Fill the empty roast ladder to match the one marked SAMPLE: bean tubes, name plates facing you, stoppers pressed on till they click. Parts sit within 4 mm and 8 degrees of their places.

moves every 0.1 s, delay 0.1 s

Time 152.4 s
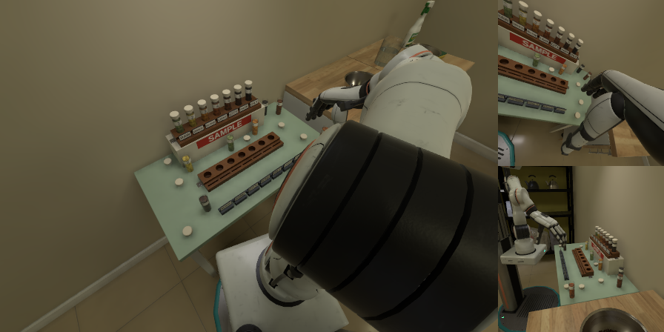C553 R564613377500600500466500594136t521485675i530648677m506649678r482650673l460647646e520529266 E480553

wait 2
Ri501500500m501500500r500485502l500497502
Ri503500500m502500500r501441491l502469509
Rm503500500r502416458l509424494
Ri503501500r503428424l511413455
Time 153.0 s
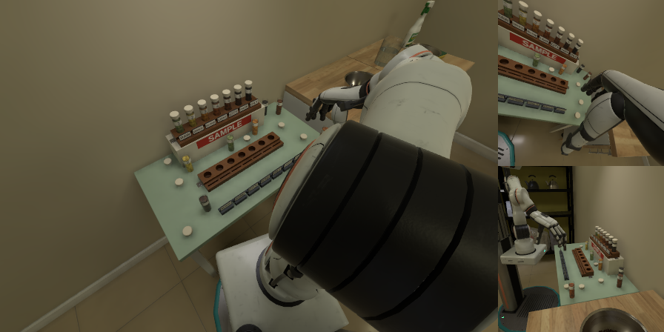C553 R564613377500600500466500594136t521485675i532648677m508649678r483590662l463611655e520529266 E480553

Rr501466433l506444432
Rr501493464l502483451
Rr501500491l501500480
Rr501500497l501502494
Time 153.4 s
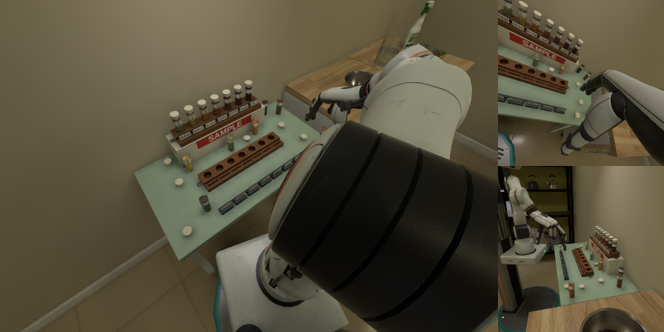C553 R564613377500600500466500594136t521484675i534648677m509649678r485556596l469554591e520530266 E480553

Rr501501498 B499497500
Rl500501496 B495488500
Rl500500498 B490477500
B485466500
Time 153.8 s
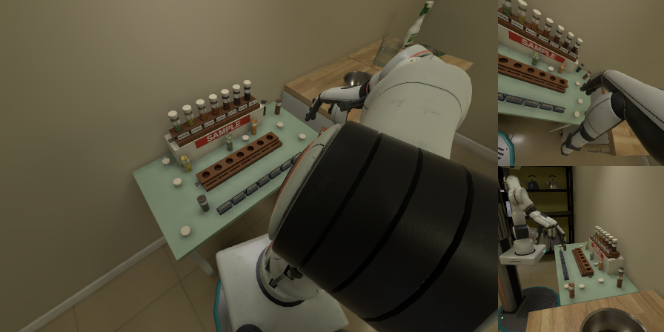C553 R565613377501600500466500594136t521484675i534648677m509649678r486557594l470555585e520529266 E480553

B481457501
B478449501
B476445500
B475443500
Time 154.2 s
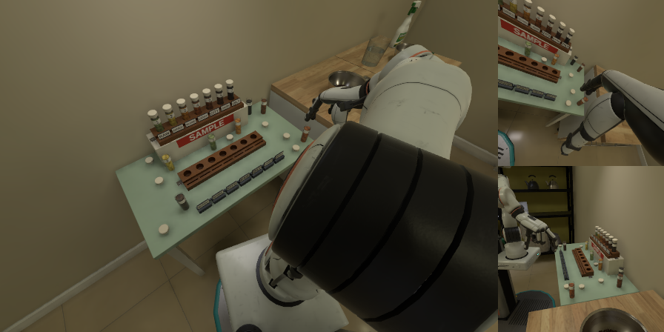C553 R564613377501600500466500594136t521484675i534648677m509649678r486557593l469555585e520529266 E480553

B475443501
B476445501
B478449500
B481456500
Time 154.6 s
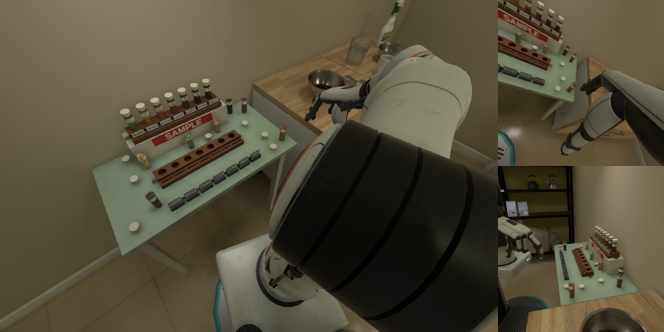C553 R564613377500600500466500594136t521484675i534648677m509649678r486557593l469555585e520530266 E480553

B485466501
B490476501
B495487500
hold
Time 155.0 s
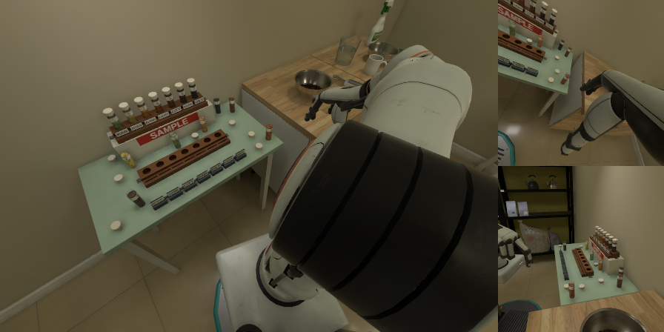C553 R564613377500600500466500594136t521484675i534648677m509649678r486557593l469555585e519530266 E480553

hold
hold
hold
hold
R500503500e500504500
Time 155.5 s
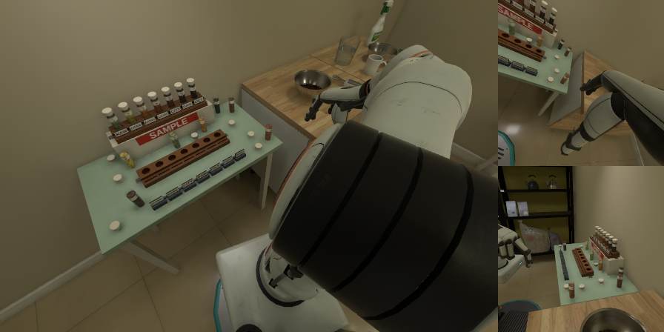C553 R564613377500600500466500594136t521484675i534648677m509649678r486557593l469555585e520529266 E480553

R500510500e500511500
R500518500e500518500
R499523500e500521500
R499527500e501521501
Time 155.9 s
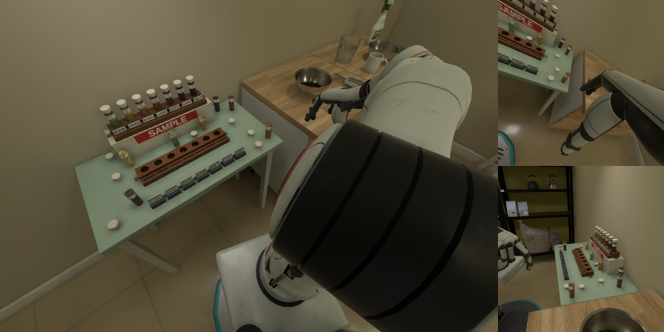C553 R564613377500600500466500594136t521484675i534648677m509649678r486557593l469555585e520531267 E480553

R500524499e500520501
R500520499e500520500
R500518500e500520499
R500520500e500520500
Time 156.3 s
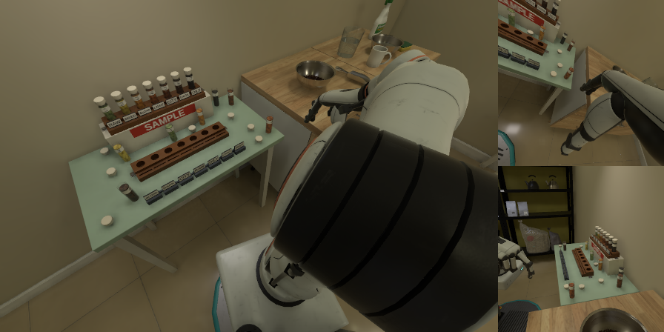C553 R564615377500600500466500594136t521484675i534648677m509649678r486557593l469555585e520531267 E480553

R500519500e500520500
R500519500e500520500
R500519500e500520500
R500518500e500520499
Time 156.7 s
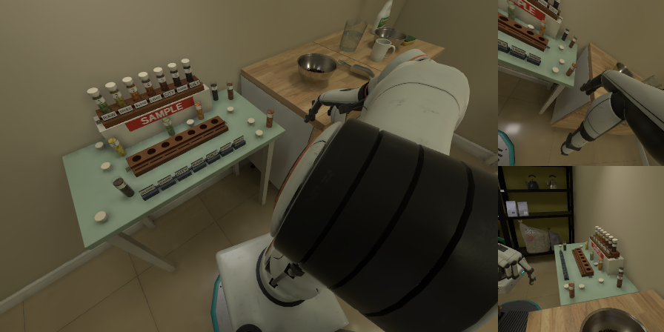C553 R564615377500600500466500594136t521484675i534648677m509649678r486557593l469555585e520531267 E480553

R500513500e499521499
R500506499e499513499
hold
hold
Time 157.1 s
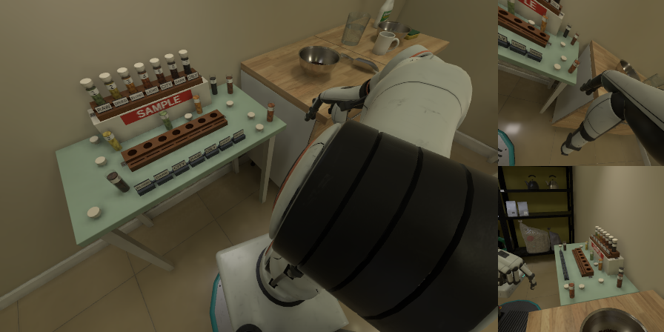C553 R564613377500600500466500594136t521484675i534648677m509649678r486557593l469555585e520529266 E480553

hold
hold
E501500
E514492
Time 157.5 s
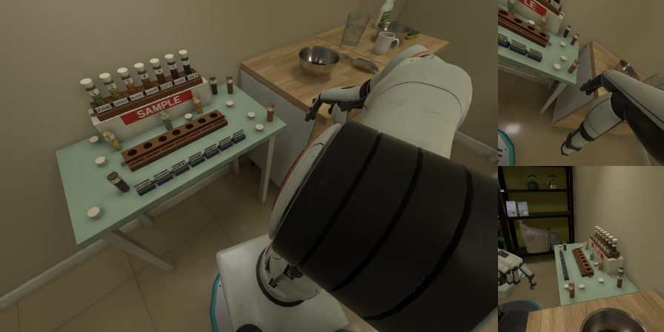C553 R565613377500600500466500594136t521484675i534648677m509649678r486557593l469555585e520529266 E480553

E541477
E571461
E589451
E588452
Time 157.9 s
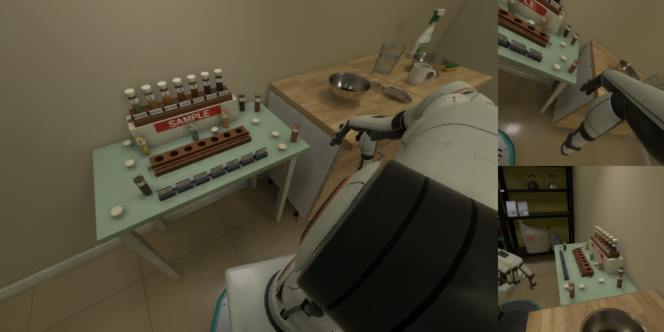C545 R597615356500600500490500599136t521484675i534648677m509649678r486557593l469555585e527532259 E494546

E565464
hold
hold
hold
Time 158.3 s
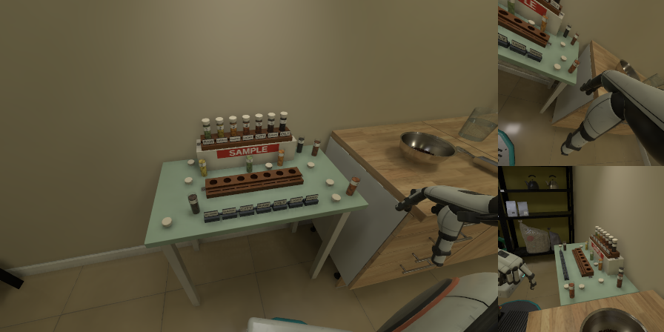C538 R622617330500600500512500599136t521484675i534648677m509649678r486557593l469555585e532534252 E507538

hold
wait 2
R499500501i500499500
R495499505t500506502i500494501m500494500
R491499510500499500500t500511502i500489501m500488500
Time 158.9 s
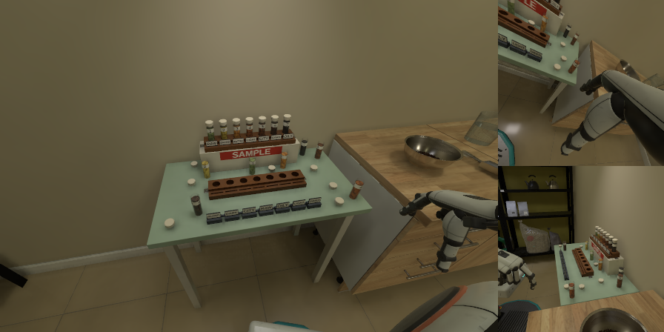C538 R621617331500600500513500599136t521485675i534642679m509648678r486557593l469555585e532534251 E507538

R487500515501498500500t500511501i500493499m500488500
R484502518501498500500t500511500m500488500
R481505520501497500500t500509499i500495498m500488500
R479506521501496500500t500511500i500489500m500488500
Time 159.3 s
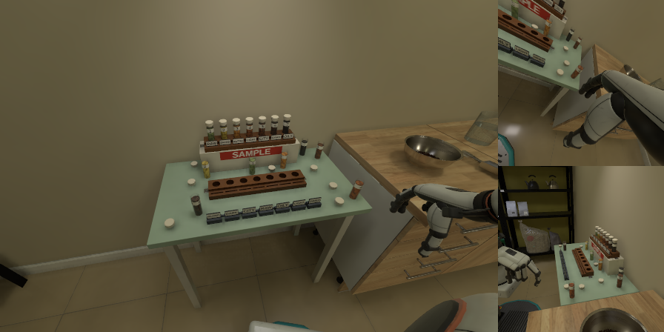C538 R614618338500600500509499600111t522500677i533634678m509632678r486557593l469555585e532534249 E507538

R478507521501496500500t500512500i500488500m500488500
R478507522502496500500t500512500i500487500m500488500
R478506521502496501500t500511500i500488500m500488500
R478506521502496501500t500510500i500488500m500488500
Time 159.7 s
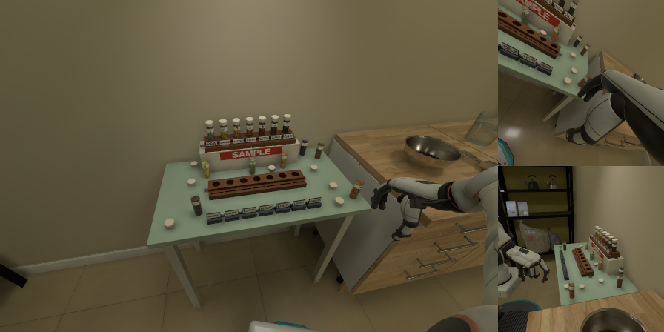C538 R605621348500600501503499600081t522514677i533618678m509616678r486557593l469555585e534534248 E507538

R478507521502496500500t500510500i500488500m500488500
R477507521502495500500t500509500i500488500m500488500
R477507521502495501500t500509500i500488500m500488500
R478506521503495501500t500510500i500488500m500488500
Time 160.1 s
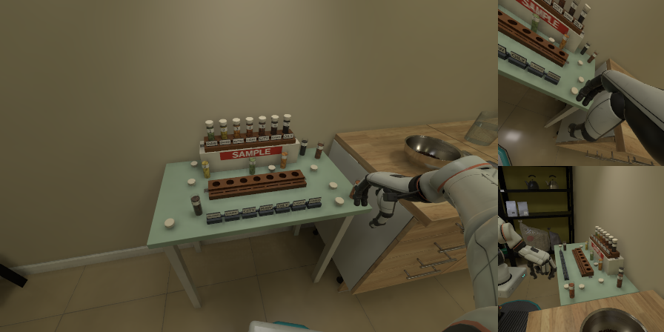C538 R595624357500600502496498600055t522526677i533602678m509601678r486557593l469555585e536534248 E507538

R477506521503496500500t500510500i500488500m500488500
R477506520502496500500t500510500i500488500m500488500
R477505520502495501500t500511500i500495500m500495500
R478504521502496501500t500511500i500494500m500496500
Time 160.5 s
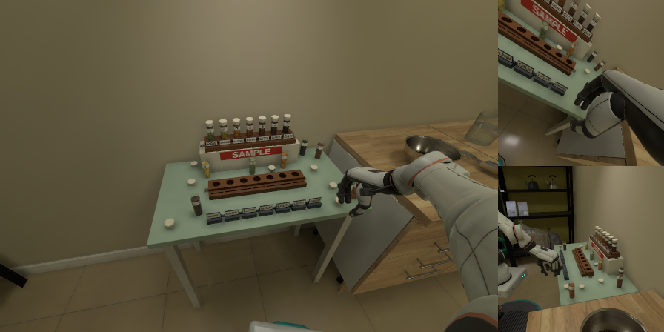C538 R585627367500600504489496599028t522538677i534589678m509587678r486557593l469555585e539533250 E507538

R477505521502496501500t500502499i500497499m500498499
R477505520502496500500t501512496i499490498m500491497r500500498l501501498
R477504520502497500500t500503500i500499500m500499500r499500500l501500500
R478504520502498501500t500508498i500497499m500498499r500500499l501500499
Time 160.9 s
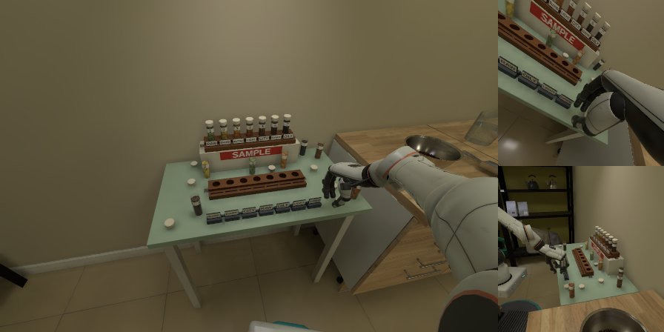C538 R574629376499600505483495598011t522549675i533582677m509581676r486557592l470556584e543533254 E507538

R480504518502498501500t501516496i499494498m500494498r500501497l500500497
R483504515t499499501i500502501m500502501r500500501l500500501
R487503511t500500501i500500501m500499500r500500501l500500501
R491503508t499490504i501506502m500506502r500500503
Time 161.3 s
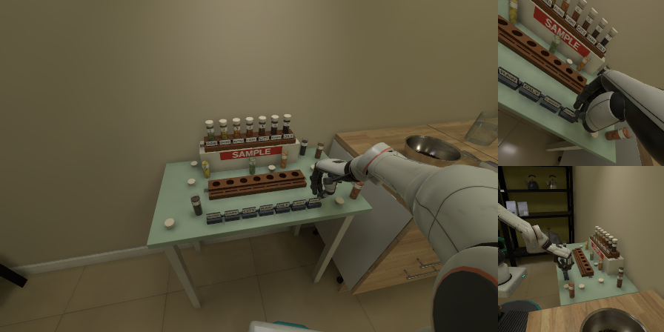C538 R567631383499600506481494598008t522553675i533582678m509582677r486557593l470555584e544533257 E507538

R495502504r500500501l500500501
hold
hold
hold
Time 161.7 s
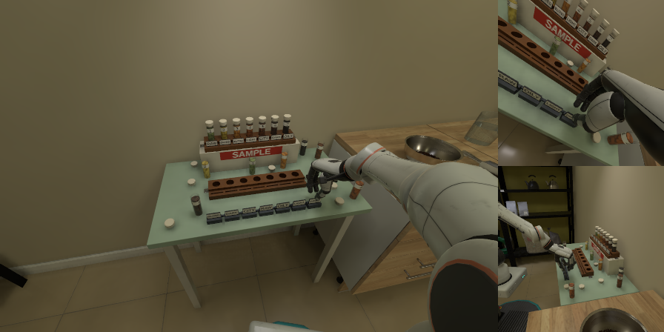C538 R565632384499600507481493598015t521548677i534585678m509585678r486557594l469555585e545533258 E507538

hold
hold
hold
R500499499
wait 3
R502510499t500507500i500495500m500496501
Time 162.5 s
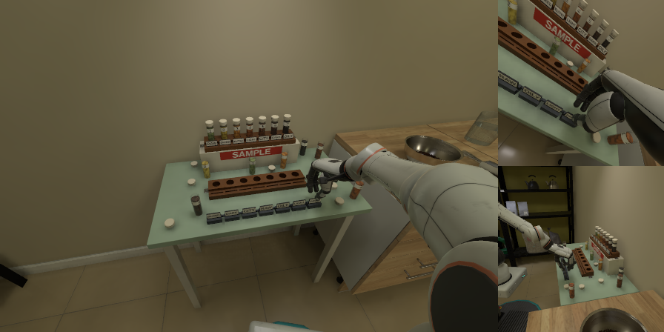C538 R565632384498600507481493598015t521548677i534585678m509585678r486557594l469555585e545533258 E507538

R504519498
R503516499i500494500m500495500
R501508499t500506500i500494500m500494500
R500503499t500501500i500494500m500494500
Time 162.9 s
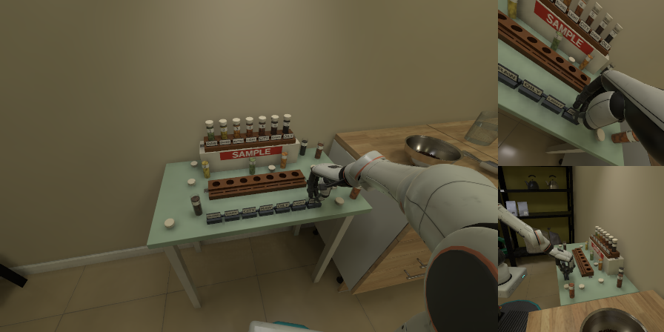C538 R566638384498600507481493598003t521554677i534579678m509579678r486557594l469555585e546533260 E507538

Ri500494500m500494500
Rt500506498i499497499m500498499l501500499
Rt501516495i498496498m500497497r500500497l501501497
Rt502524492i498493496m500494495r500500496l501501496
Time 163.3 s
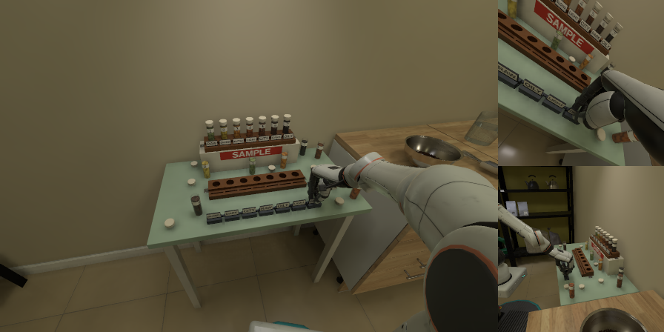C538 R566639384498600507481493598000t521555677i534576679m509577678r486557593l470556584e546533260 E507538

R501498500t502523492i498491496m499492495r500500496
R501487500i498489496m499491496r500500496l501501496
R499475503r500500496
R495467512r500500496l501501497
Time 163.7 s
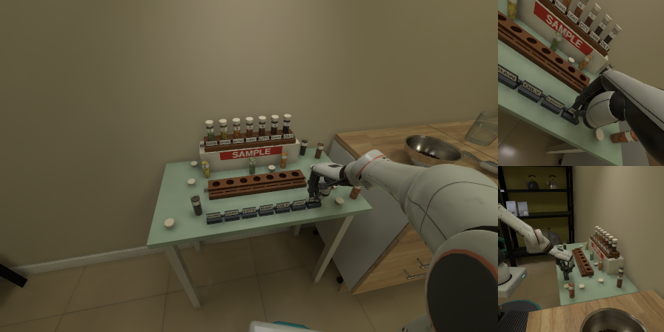C538 R566633384498600507481493598000t521557677i534576678m509577678r486557587l470557579e545533259 E507538

R489467524m499490495r500501496l500501497
R477475531
R465486531r499501496l500501497
R454493520501499499500
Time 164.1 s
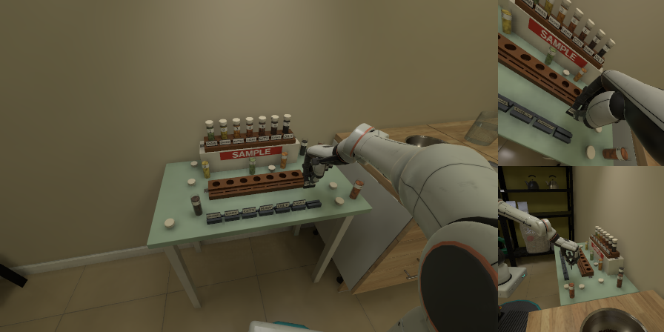C538 R556623396499600506481494598000t521557677i534576678m508577678r486558583l470558576e546533264 E507538

R447497506501499498500r499501497l500501497
R444497496502500498500
R444497491502500498500r500502498l500501498
R444497489501500498500
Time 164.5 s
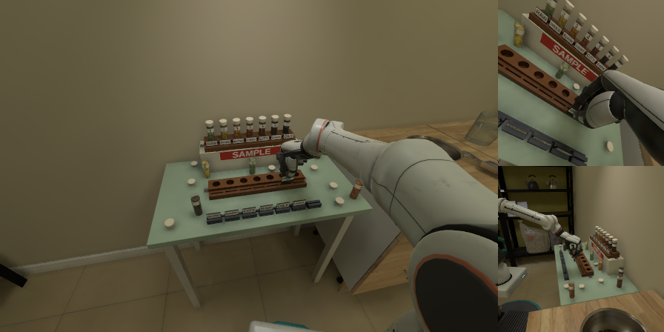C538 R533622396503600507481493598000t521557677i534576678m508577678r486559580l469559573e544533261 E507538

R444497491501500499500
R444499494501500499500
R444500496500499498500
R444502500500499498500
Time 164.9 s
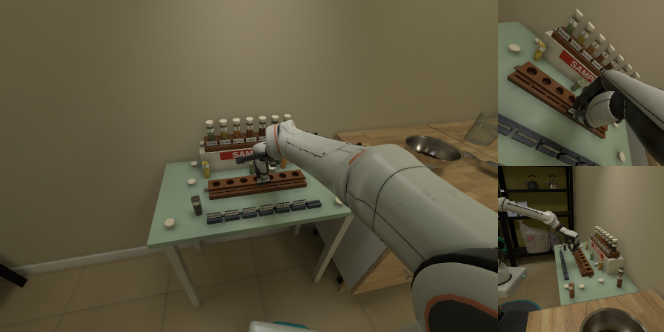C538 R508621394507599508480493598000t521557677i534576678m508577678r486560580l469560572e543533261 E507538

R446504505500500499500
R449509508500500500500
R455514510501500500500
R470519508
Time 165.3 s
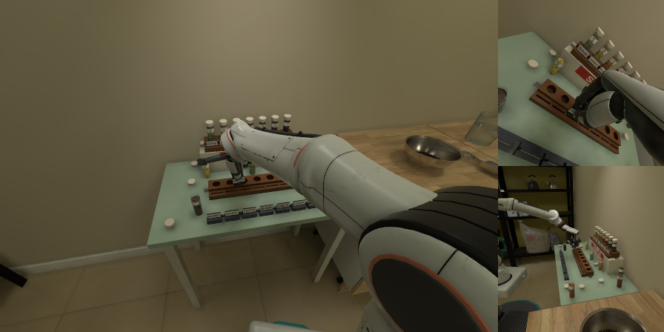C538 R486625397509599508481493598000t521557677i534576678m508577678r486560580l469560572e537534272 E507538

R485520505
R496512502
hold
hold
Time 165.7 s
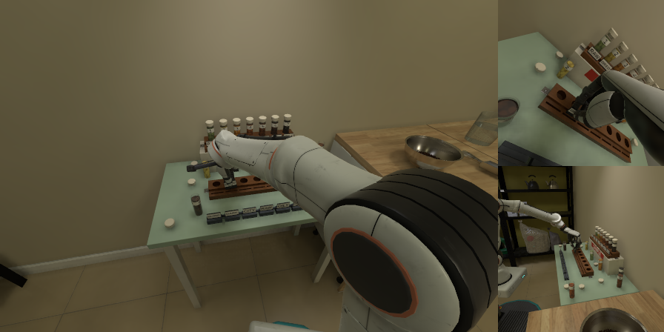C538 R481631398509599509481493598000t521557677i534576678m508577678r486560580l469560572e534535276 E507538

hold
hold
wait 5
R501500499t503521492i497489495r499501499
R501502499
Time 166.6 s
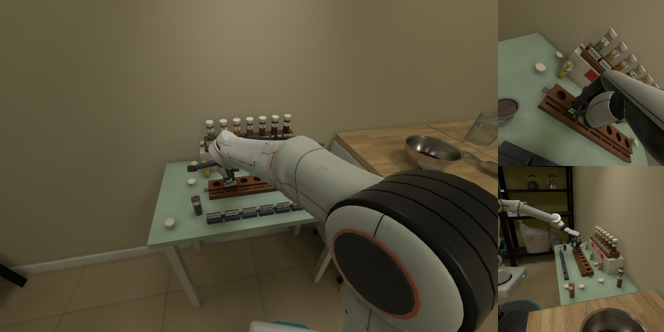C538 R481631398508599509481493598000t521557677i534576678m508577678r486560580l469560572e534535275 E507538

R501503499
R501503499
R501503499
R501504500
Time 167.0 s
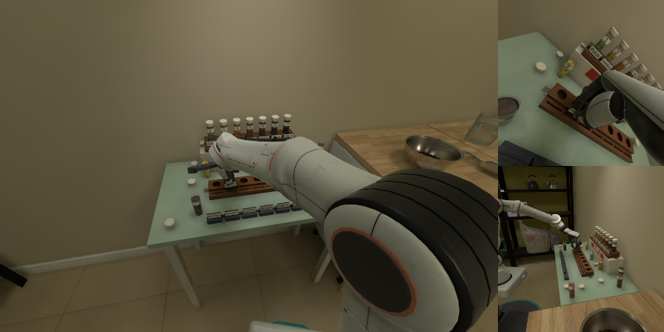C538 R481633398508599509481493598000t521557677i534576678m508577678r485561579l469560572e534535276 E507538

R501504500
R501504499
R501503499500500501500
R502503499500500502500
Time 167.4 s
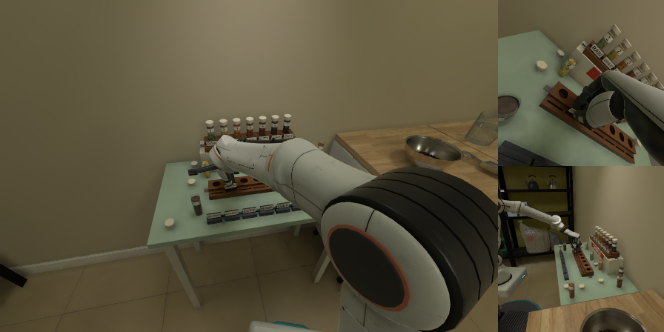C538 R481635399508599509481493598000t521557677i534576678m508577678r485561579l469560572e534536277 E507538

R503504499500500504500
R504504500499500505500
R505504500499500505500
R505504500499500505500
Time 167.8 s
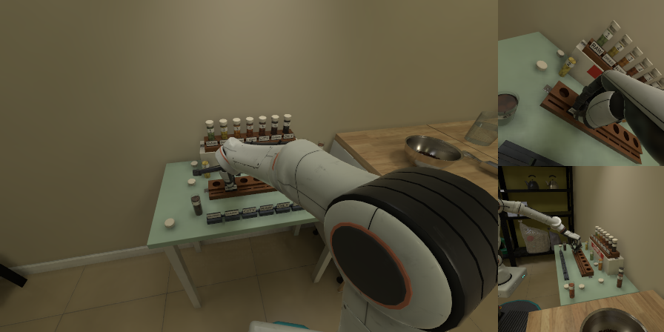C538 R482637399502600508481493598000t521557677i534576678m508577678r485561579l469560572e535535277 E507538

R504503500500500505500
hold
hold
Rt503518493i498490496m500492496r500501500
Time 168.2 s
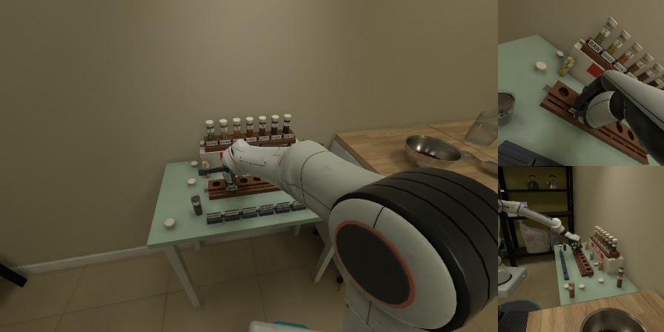C538 R483638399497600508481492598000t521557677i534576678m508577678r485561579l469560572e536535277 E507538

Rt501508497i499495498m500496498
Rt500499500i500501500m500501500r500500499
Rr500499500
Rt500499500i500502500m500502500
Rt500499500i500503500m500502500
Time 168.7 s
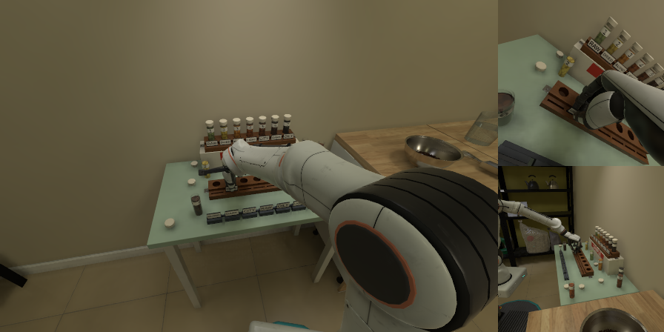C538 R483638399497600508481492598002t521554677i534577678m508578678r486560579l469560572e536535277 E507538

Rt500497500i500505500m500504500
Rt500493500i500509501m500506500r500498506l501498505
Ri500510501r500498505l500498504
Rt500496500i500508501m500505501r500498510l501497508
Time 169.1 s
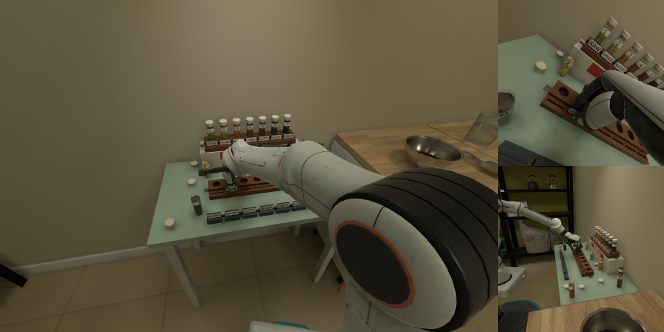C538 R483638399498600508481492598011t521550677i533583678m508582677r486559582l469558574e536535277 E507538

Ri500506500m501504501r500499507l500499505
R501492499i500503500r500499506l500500504
R501480499499500500500i501500500r500500503l501500502
R506473495i500496500m500499500r500500503l501500502
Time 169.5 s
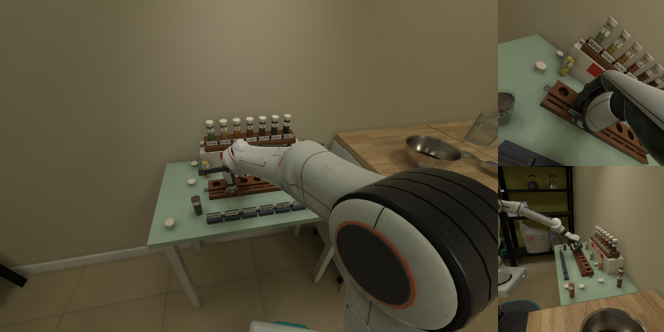C538 R483636399498600507481492598020t521547677i533590678m509587678r486557591l469557581e536535275 E507538

R514473489l501500502
R526481482i500497500l500500502
R537491476l500499502
R542501473i500499500
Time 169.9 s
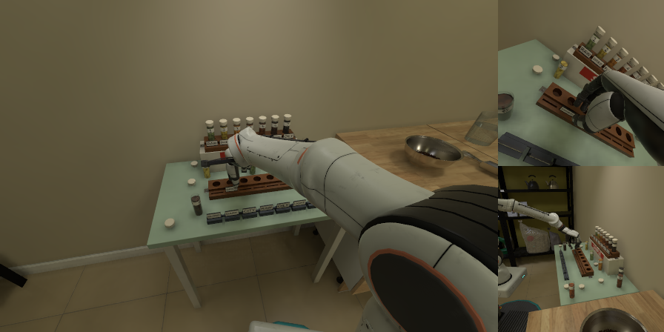C538 R491626393498600507481492598017t521547677i534586678m509586678r486557593l469557583e542533264 E507538

R543508473499500499500l501499501
R541511473
R539512472
R532510475
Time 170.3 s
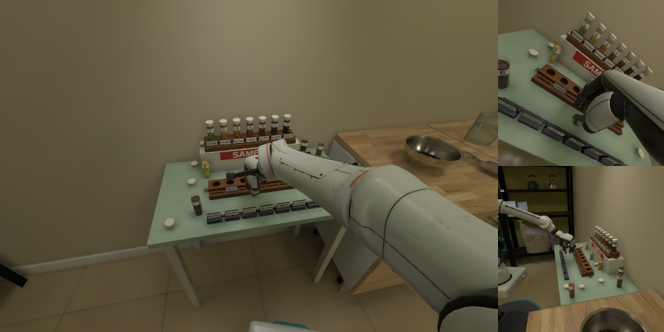C538 R507629383498600507481492598017t521547677i534585678m509585678r486557594l470556584e546533253 E507538

R524507481
R514504489
hold
R501500499
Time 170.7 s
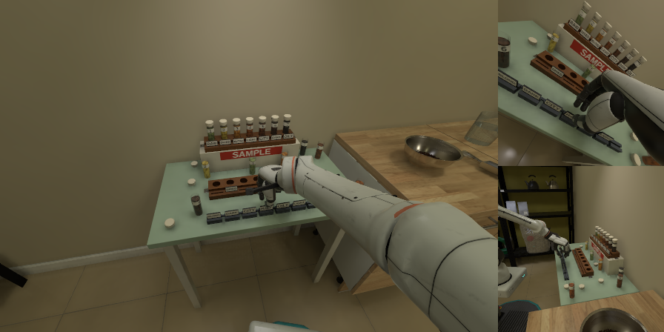C538 R517633374498600507481492598017t521547677i533585678m509585678r486557594l470555584e547534244 E507538

R500500500500500499500
hold
hold
hold
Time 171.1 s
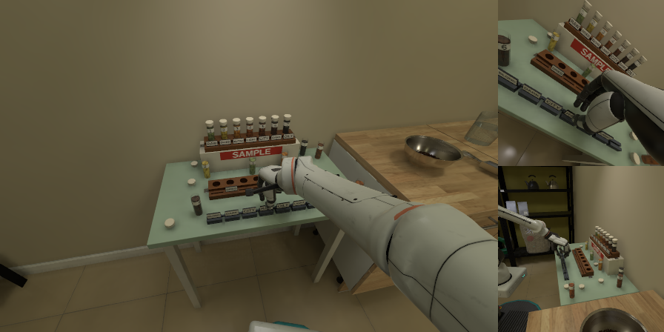C538 R518633374499600507481493598017t521547677i533585678m509585678r486557594l470555584e547534244 E507538

hold
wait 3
R501509500t500505500i500496500m500495500
R501517499t500506500i500495500m500494500
R501514499t500506500i500495500m500494500
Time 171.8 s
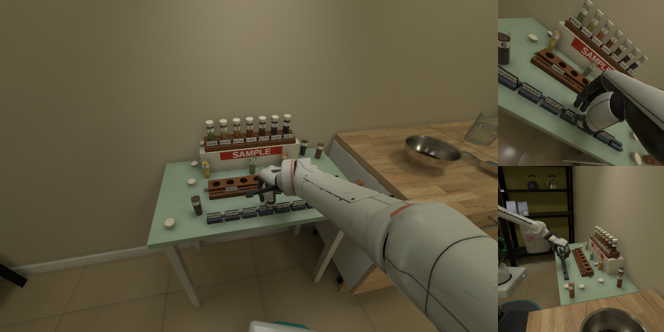C538 R518636374499600507481493598012t521549677i534583678m509583678r486557594l470555584e547534245 E507538

R500507499t500506500i500494500m500494500
Rt500505500i500495500m500494500
Rt500505500i500494500m500495500
R501500500t501505498i500498499m499498498
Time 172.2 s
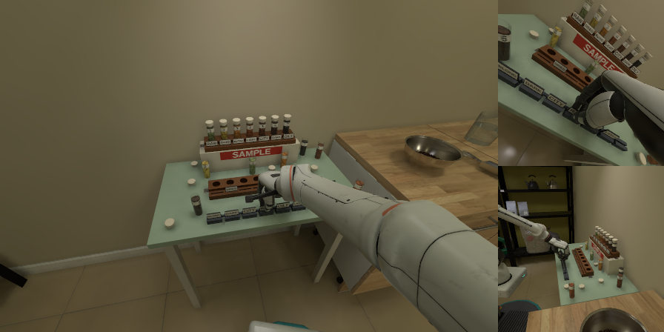C538 R518639374499600507481493598001t521554678i534577679m509576679r486557594l470555584e547533246 E507538

R501500500t502513495i499496497m499495496r500501496l500501497
Rt503520492i498493496m499492495r500500496l501500496
R501498500t502520492i498491496m499491495r500500496l501501496
R500489500t502519493m499490495r500500496l501501496
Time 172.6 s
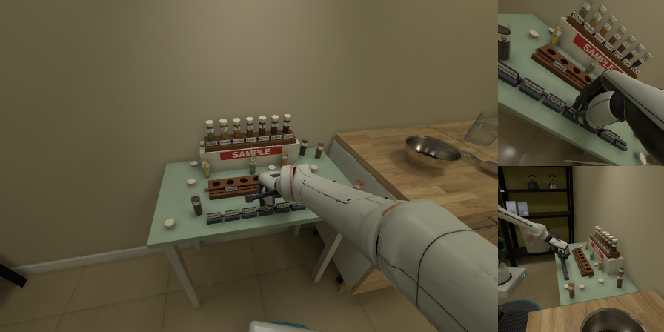C538 R518639374499600507481493598000t521557676i534577678m509577678r486557590l470556581e546533246 E507538

R499479502r500500496
R495472509r500501496l500501497
R488471518r500501496l500501497
R477475525
